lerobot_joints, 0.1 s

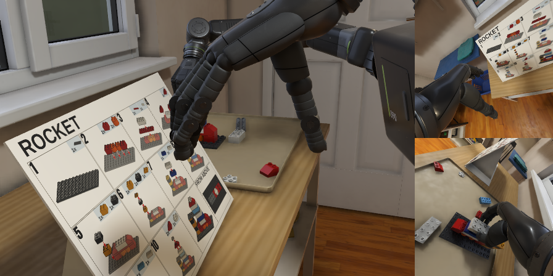R joints 119 60 -107 74 133 -75 -70, 558 -348 106, 0 0 -100, 21 98 0, 25, tips 15 26 124, 24 66 125, 6 67 125, -10 43 56, -22 42 51. L joints 122 89 -64 115 93 -97 26, 399 422 279, 0 0 -100, -100 0 0, 96, tips 15 12 123, 21 -106 124, 4 -106 125, -13 -107 122, -28 -104 102. Torso joints 138. Base. Camera 400 788 406, 10 -94 -32, -99 -10 -3
{"right_j1.pos": 119.1, "right_j2.pos": 60.5, "right_j3.pos": -106.7, "right_j4.pos": 74.0, "right_j5.pos": 132.7, "right_j6.pos": -74.9, "right_j7.pos": -70.4, "right_grip.pos": 27, "right_thumb_x.pos": 14.9, "right_thumb_y.pos": 26.1, "right_thumb_z.pos": 124.1, "right_index_x.pos": 24.2, "right_index_y.pos": 66.2, "right_index_z.pos": 125.2, "right_middle_x.pos": 6.3, "right_middle_y.pos": 66.8, "right_middle_z.pos": 124.9, "right_ring_x.pos": -10.1, "right_ring_y.pos": 43.4, "right_ring_z.pos": 55.7, "right_little_x.pos": -21.9, "right_little_y.pos": 41.9, "right_little_z.pos": 51.1, "left_j1.pos": 122.3, "left_j2.pos": 89.5, "left_j3.pos": -64.0, "left_j4.pos": 115.3, "left_j5.pos": 93.2, "left_j6.pos": -97.1, "left_j7.pos": 26.0, "left_grip.pos": 100, "left_thumb_x.pos": 15.1, "left_thumb_y.pos": 12.0, "left_thumb_z.pos": 123.1, "left_index_x.pos": 21.1, "left_index_y.pos": -105.7, "left_index_z.pos": 124.2, "left_middle_x.pos": 4.0, "left_middle_y.pos": -106.2, "left_middle_z.pos": 125.3, "left_ring_x.pos": -12.5, "left_ring_y.pos": -106.9, "left_ring_z.pos": 121.6, "left_little_x.pos": -28.1, "left_little_y.pos": -104.4, "left_little_z.pos": 102.2, "t1.pos": 137.9, "forward.pos": 0.0, "left.pos": 0.0, "turn_left.pos": 0.0}

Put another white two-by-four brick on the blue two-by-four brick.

{"right_j1.pos": 118.8, "right_j2.pos": 60.7, "right_j3.pos": -106.7, "right_j4.pos": 74.1, "right_j5.pos": 132.7, "right_j6.pos": -74.4, "right_j7.pos": -70.5, "right_grip.pos": 11, "right_thumb_x.pos": 18.9, "right_thumb_y.pos": 58.2, "right_thumb_z.pos": 111.9, "right_index_x.pos": 21.8, "right_index_y.pos": 48.6, "right_index_z.pos": 119.4, "right_middle_x.pos": 5.0, "right_middle_y.pos": 51.2, "right_middle_z.pos": 118.0, "right_ring_x.pos": -10.3, "right_ring_y.pos": 43.7, "right_ring_z.pos": 55.4, "right_little_x.pos": -21.4, "right_little_y.pos": 41.7, "right_little_z.pos": 51.3, "left_j1.pos": 122.3, "left_j2.pos": 89.5, "left_j3.pos": -64.0, "left_j4.pos": 115.3, "left_j5.pos": 93.2, "left_j6.pos": -97.1, "left_j7.pos": 26.0, "left_grip.pos": 100, "left_thumb_x.pos": 15.1, "left_thumb_y.pos": 12.0, "left_thumb_z.pos": 123.1, "left_index_x.pos": 21.1, "left_index_y.pos": -105.7, "left_index_z.pos": 124.2, "left_middle_x.pos": 4.0, "left_middle_y.pos": -106.2, "left_middle_z.pos": 125.3, "left_ring_x.pos": -12.5, "left_ring_y.pos": -106.9, "left_ring_z.pos": 121.6, "left_little_x.pos": -28.1, "left_little_y.pos": -104.4, "left_little_z.pos": 102.2, "t1.pos": 137.9, "forward.pos": 0.0, "left.pos": 0.0, "turn_left.pos": 0.0}
